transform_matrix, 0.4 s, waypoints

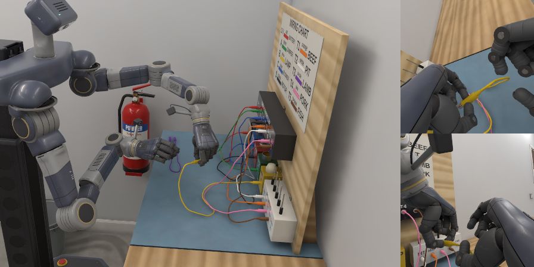R 491 -71 194, 93 3 -37, 29 -67 68, 11, tips 18 29 107, 18 66 108, 6 44 74, -10 40 66, -21 39 60. L 564 -60 160, -2 3 -100, -40 92 3, 0, tips 19 -36 106, 19 -56 107, 7 -45 63, -10 -43 56, -22 -42 51. Base. Camera 581 -1184 786, -2 91 -41, 100 5 7
right matrix: 0.228 0.287 0.930 0.491 0.740 -0.672 0.026 -0.071 0.632 0.683 -0.366 0.194; gripper: 0.011; thumb: 0.018 0.029 0.107; index: 0.018 0.066 0.108; middle: 0.006 0.044 0.074; ring: -0.010 0.040 0.066; little: -0.021 0.039 0.060
left matrix: -0.918 -0.396 -0.017 0.564 -0.396 0.918 0.028 -0.060 0.004 0.032 -0.999 0.160; gripper: 0.000; thumb: 0.019 -0.036 0.106; index: 0.019 -0.056 0.107; middle: 0.007 -0.045 0.063; ring: -0.010 -0.043 0.056; little: -0.022 -0.042 0.051
base: 0.000 0.000 0.000

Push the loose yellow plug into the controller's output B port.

right matrix: 0.229 0.287 0.930 0.491 0.740 -0.672 0.025 -0.069 0.632 0.683 -0.366 0.194; gripper: 0.010; thumb: 0.018 0.030 0.107; middle: 0.006 0.044 0.075
left matrix: -0.918 -0.396 -0.017 0.564 -0.397 0.918 0.028 -0.058 0.005 0.032 -0.999 0.160; thumb: 0.021 -0.050 0.099; index: 0.022 -0.041 0.097; ring: -0.011 -0.043 0.056
base: 0.001 0.100 -0.002
